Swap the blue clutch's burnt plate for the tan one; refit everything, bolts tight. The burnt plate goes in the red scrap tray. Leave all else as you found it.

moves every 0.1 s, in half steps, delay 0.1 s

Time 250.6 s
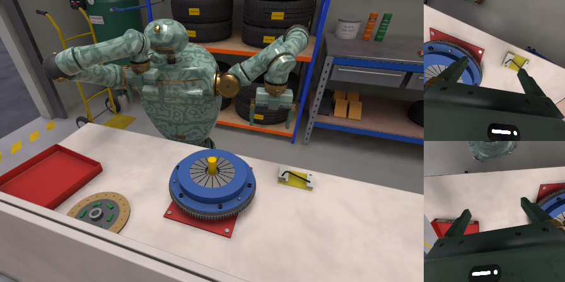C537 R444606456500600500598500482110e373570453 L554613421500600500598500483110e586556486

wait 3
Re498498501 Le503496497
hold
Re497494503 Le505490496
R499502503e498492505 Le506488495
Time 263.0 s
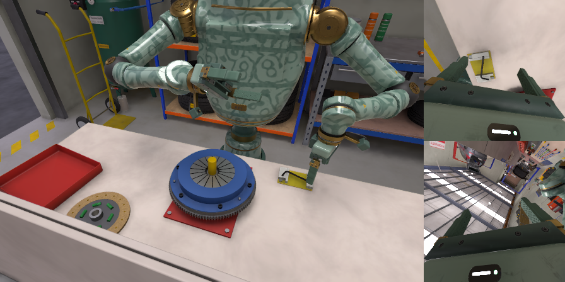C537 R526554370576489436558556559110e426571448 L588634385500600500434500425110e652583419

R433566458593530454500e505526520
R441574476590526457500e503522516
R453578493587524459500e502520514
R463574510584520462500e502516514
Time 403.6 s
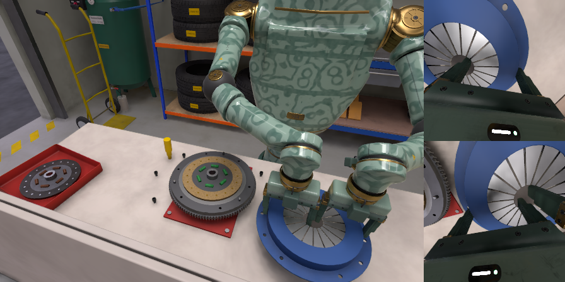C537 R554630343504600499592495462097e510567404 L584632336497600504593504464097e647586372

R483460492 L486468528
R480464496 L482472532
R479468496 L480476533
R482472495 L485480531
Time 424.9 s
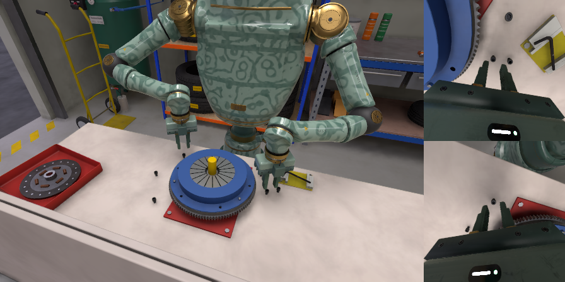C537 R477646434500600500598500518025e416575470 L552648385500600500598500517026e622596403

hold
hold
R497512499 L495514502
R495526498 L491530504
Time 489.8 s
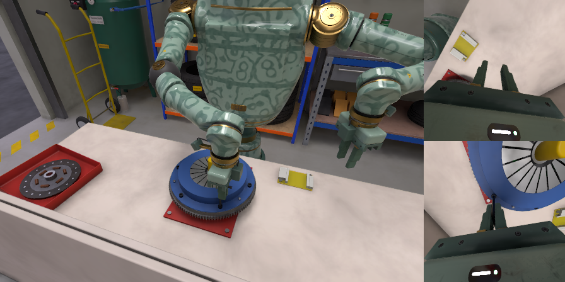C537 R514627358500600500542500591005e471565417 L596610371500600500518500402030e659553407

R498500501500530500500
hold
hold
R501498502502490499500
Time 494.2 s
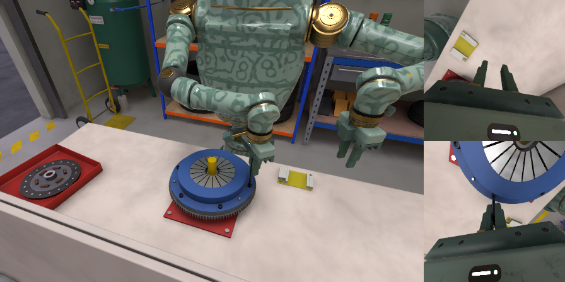C537 R537627380500600500468500595005e476571419 L596610371500600500518500402030e659553407

hold
R498506501500504500500
R498506501500520500500
R497506499500536500500
R497506499502544499500
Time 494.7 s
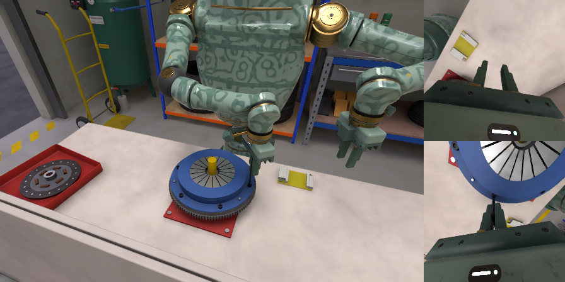C537 R537627380500600500474500597005e476571419 L596610371500600500518500402030e659553407

R497506499502546499500
R499504498500548500500
R499500498500544500500
R498498501500528500500
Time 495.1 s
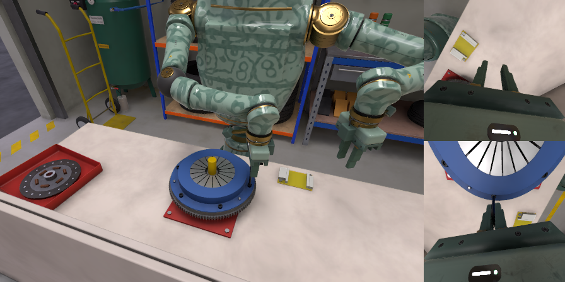C537 R537627379500600500506500600005e476570419 L596610371500600500518500402030e659553407

R498498501
hold
hold
R498500501500522500500
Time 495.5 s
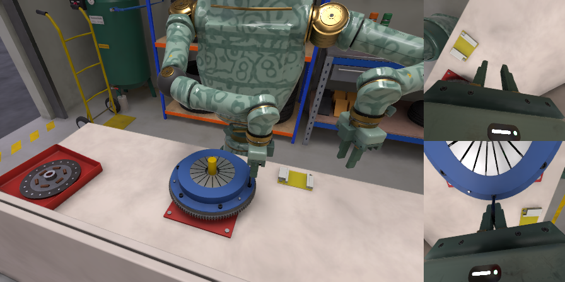C537 R537627379500600500518500598005e476570419 L596610371500600500518500402030e659553407

R499502498500538500500
R500502500501530502500
R498502501
hold
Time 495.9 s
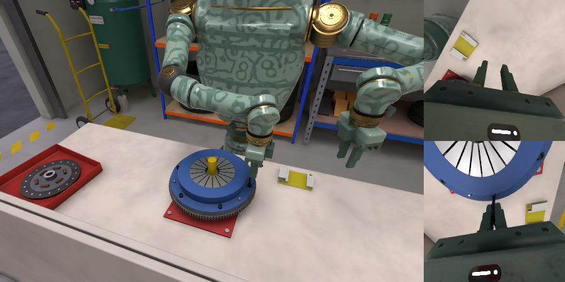C537 R537627379500600500534500594006e476569418 L596610371500600500518500402030e659553407

hold
R498502501500522500500
R497502499500538500500
R498502501502532499500
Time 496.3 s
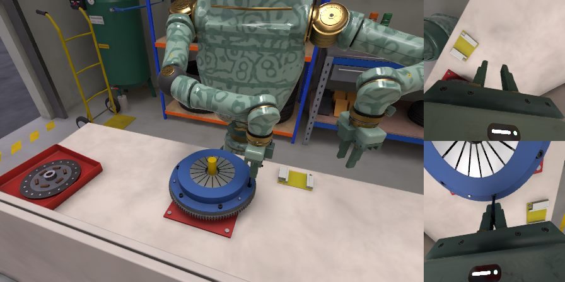C537 R537627379500600499539501592006e476569418 L596610371500600500518500402030e659553407

hold
hold
R499498503503476501500
R500496504503454501500
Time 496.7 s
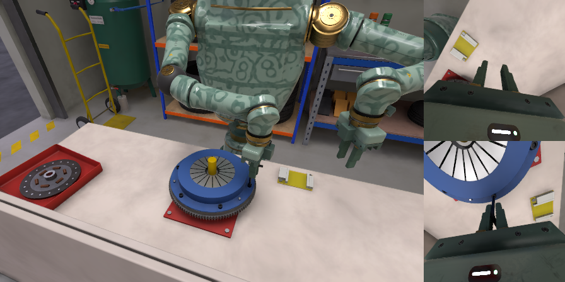C537 R537627379500600499550500586008e476569418 L596610371500600500518500402030e659553407

R502492504502458499500
R501484502500472500500
R501470502
R499456507
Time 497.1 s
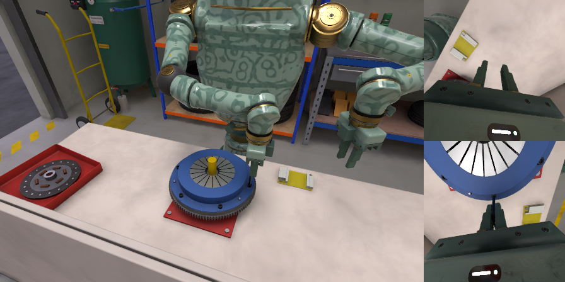C537 R537626379500600500524500597005e476569418 L596610371500600500518500402030e659553407

R485458535500506500500
R472470569502512499500
R462484591502518499500
R460496597502518499500
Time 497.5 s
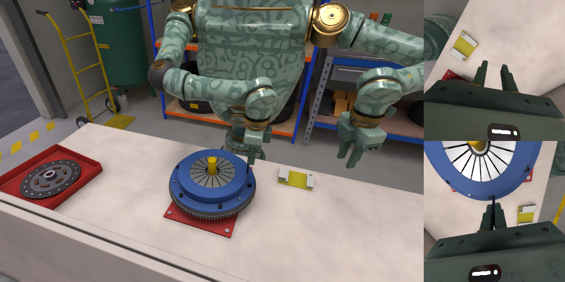C537 R534618386500600499527501596005e468564418 L596610371500600500518500402030e659553407

R466502581503514501500e445502518
R475502557503510501500
R488502532503506501500
hold
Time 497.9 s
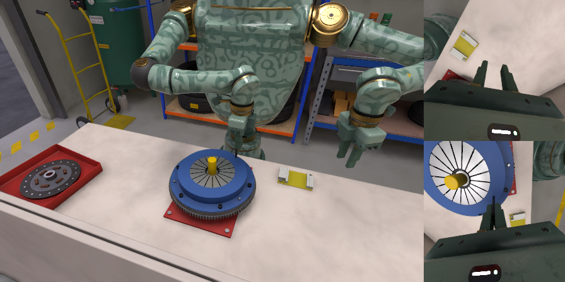C537 R527618402500600500537500593005e456564421 L596610371500600500518500402030e659553407

hold
hold
R514502516511502495500
R524510529522502490500
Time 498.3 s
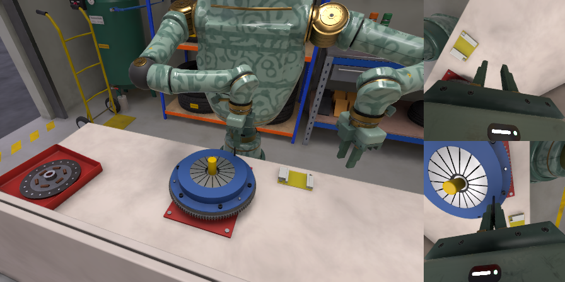C537 R526618404500600500537500593005e456564421 L596610371500600500518500402030e659553407

R521530523526500489500
R512548512524500489500
R505542506515500493500
R501524502
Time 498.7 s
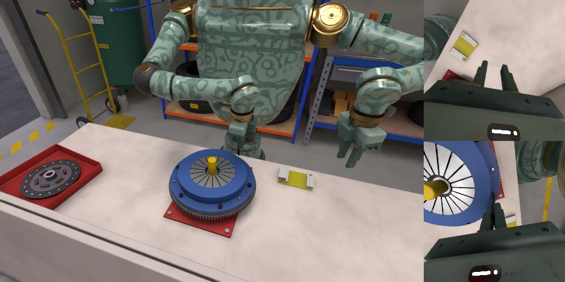C537 R530624408506598518537481591005e458570422 L596610371500600500518500402030e659553407

R498508496
R497504493498500501500
R498504496486500504500
R501502506477500508500e500502500
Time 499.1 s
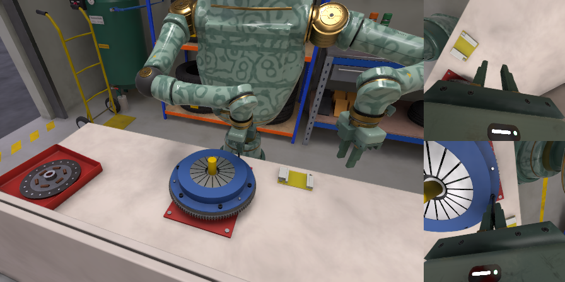C537 R530627407508598520537479590005e458572423 L596610371500600500518500402030e659553407

R503502512473500512500
R503504512476502511500
R501504506486518508500
R499504503495536504500
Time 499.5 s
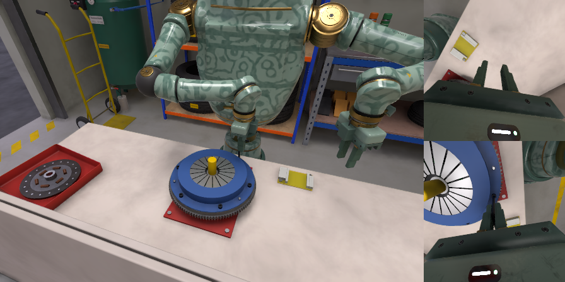C537 R531627409501600503538497592005e459571423 L596610371500600500518500402030e659553407

R498506501500546500500
R497506499500546500500
R497506499500546500500e499502503
R497506499500544500500
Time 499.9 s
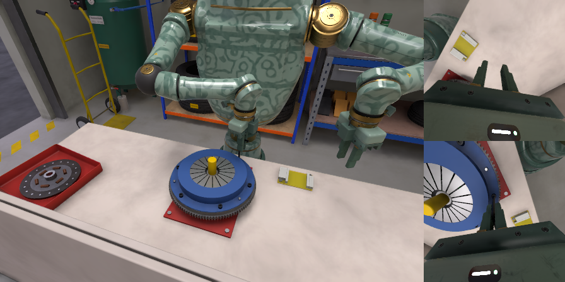C537 R531627409500600500563500578005e459569422 L596610371500600500518500402030e659553407

R498506501500530500500
hold
hold
R498506501500520500500
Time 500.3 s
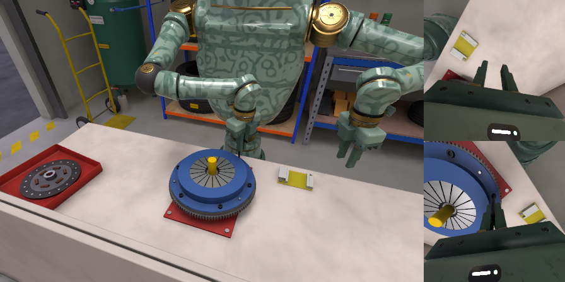C537 R531627409500600500578500563005e459568422 L596610371500600500518500402030e659553407

R498506501500538500500
R497506499500546500500
R497506499500546500500
R496506502500546500500
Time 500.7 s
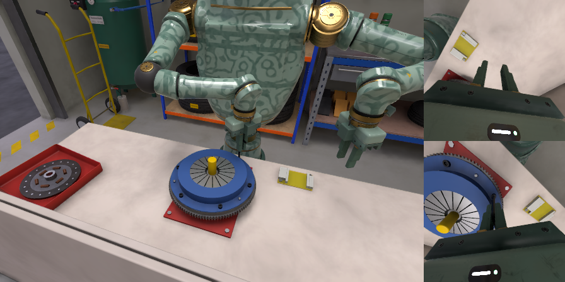C537 R530627409500600500589500545005e459567421 L596610371500600500518500402030e659553407

R496506502500544500500
R498504501500528500500
hold
hold
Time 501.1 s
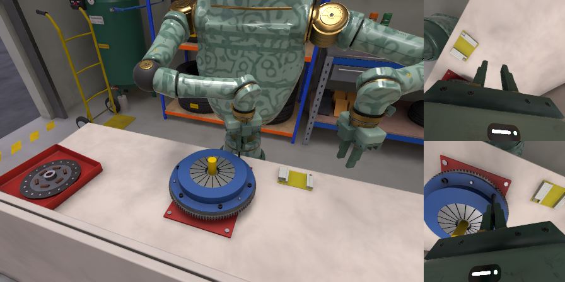C537 R530627409500600500598500518005e459565420 L596610371500600500518500402030e659553407

R498504501500520500500e497508503
R498504501500538500500
R498502501500546500500
R498498501499546498500
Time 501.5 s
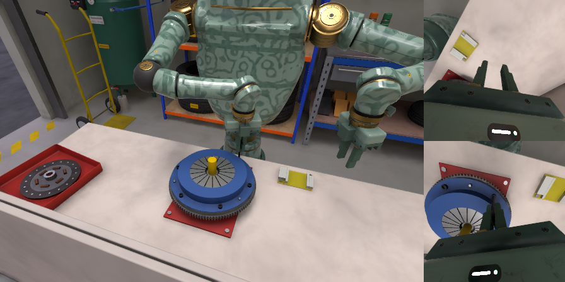C537 R530628409499600501600501504005e458566421 L596610371500600500518500402030e659553407

R498498501499546498500
R498498501500544500500
R499498503500530500500
R501498502
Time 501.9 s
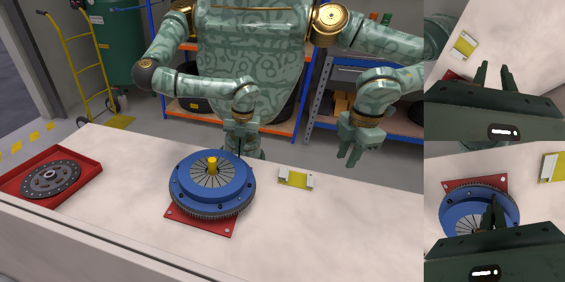C537 R529628409499600500596501473006e458564420 L596610371500600500518500402030e659553407

hold
hold
R501498502501488497500
R503496501501474497500
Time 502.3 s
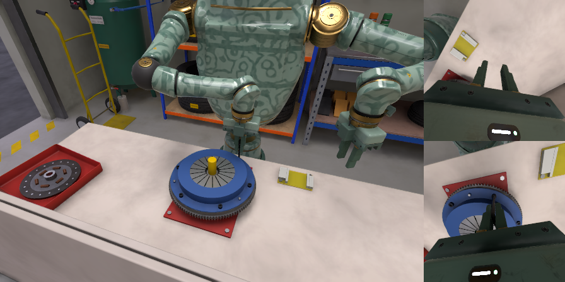C537 R529628409499600500595501469007e458564420 L596610371500600500518500402030e659553407

R502492499499472498500
R500484500500476500500
R500468500500486500500
R498456501500490500500e495476494
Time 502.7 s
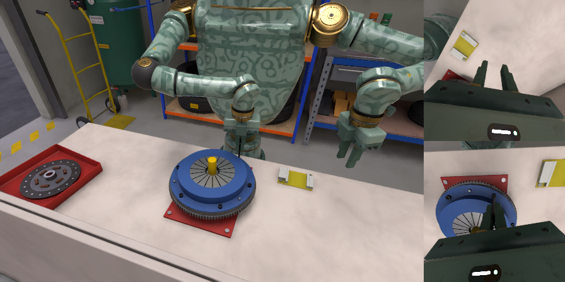C537 R529626409500600501599500487005e458563420 L596610371500600500518500402030e659553407

R485458505500468500500e483484501
R468472508500440500500e467494510
R458486510500422500500e461506520
R455496511501414502500e460518524
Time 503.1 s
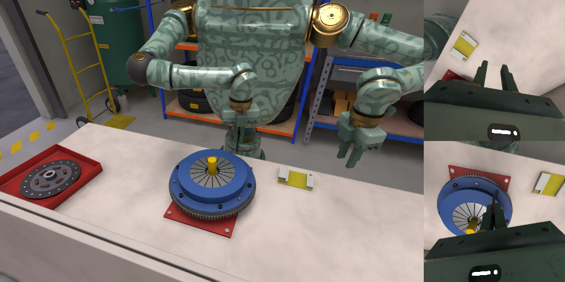C537 R526618409500600500599500511005e454560420 L596610371500600500518500402030e659553407

R456500513501412502500
R456502513500414500500
R457502511500414500500
R457502511500412500500e465522533
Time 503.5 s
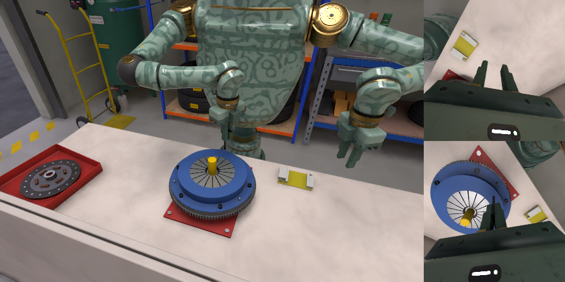C537 R517618411500600500573499568005e445564426 L596610371500600500518500402030e659553407

R457500511500414500500e465524535
R458500510500418500500e467520534
R467502508499434503500e475514527
R476502506499454503500
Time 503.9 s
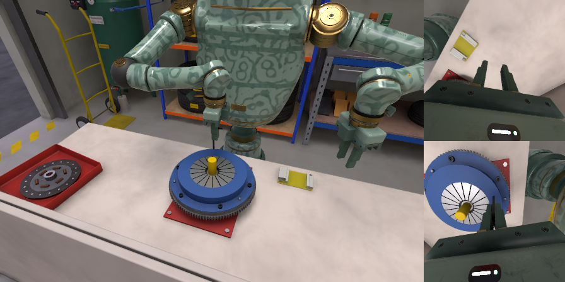C537 R507618413501600501519499598005e437568433 L596610371500600500518500402030e659553407

R489500505500476500500
hold
hold
R500500500
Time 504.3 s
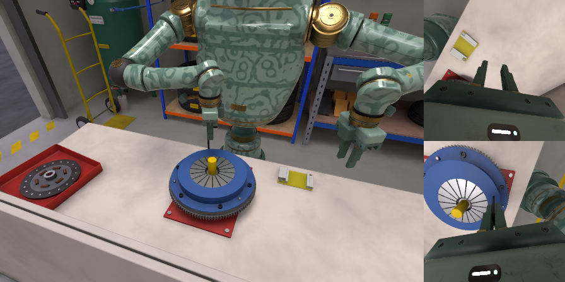C537 R504618414500600500497500600005e435569436 L596610371500600500518500402030e659553407

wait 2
R493502518512500501500
R486508533524500500500
R486528528529500500500
R491544515527500501500
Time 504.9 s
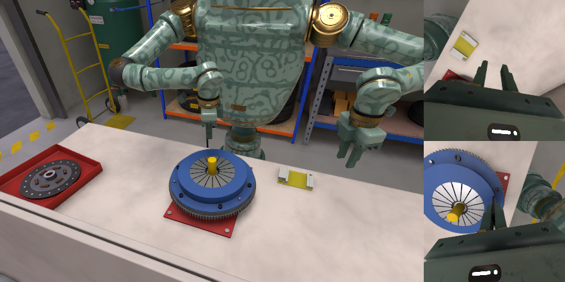C537 R503619417500600509497491600005e434569436 L596610371500600500518500402030e659553407

R496540506516500502500
R498524501
R498510496
R499504492497500499500
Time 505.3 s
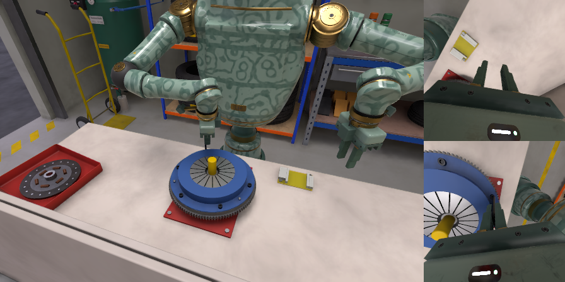C537 R501627419499598522498478598005e435572437 L596610371500600500518500402030e659553407

R499502498487500499500
R499502507474500501500e487518525
R499502512470500500500
R499502512474502501500
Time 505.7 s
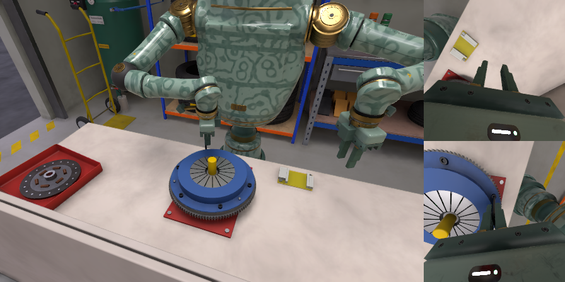C537 R502627419500599513498487599005e434574439 L596610371500600500518500402030e659553407

R499504507486518502500
R499504503494536501500
R498504501500544500500
R497500499500546500500
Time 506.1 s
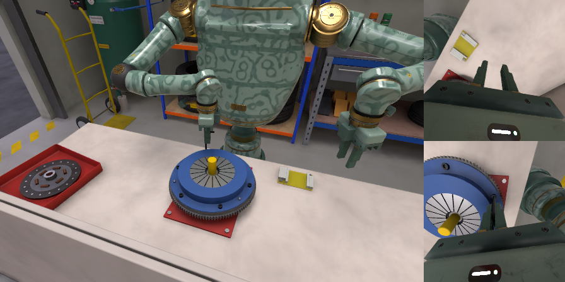C537 R502627420500600500510500599005e432576442 L596610371500600500518500402030e659553407

R497498499500546500500
R497498499500544500500
R498498501501530502500
hold
